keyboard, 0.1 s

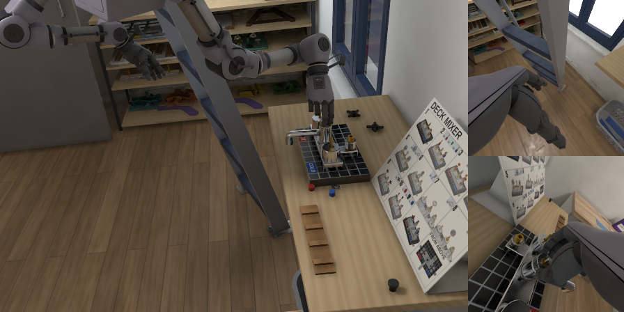R 215 725 1243, 1 100 0, -1 0 -100, 26, tips 15 26 124, 22 67 125, 5 67 125, -12 42 56, -28 39 52. L -347 649 1520, 39 84 -38, -20 -32 -93, 96, tips 15 12 123, 26 -105 124, 5 -106 125, -16 -106 122, -40 -102 103. Base. Camera 867, -5 56 83, 100 10 0

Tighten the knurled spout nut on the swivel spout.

R> e7 x15 ring 0 1 0
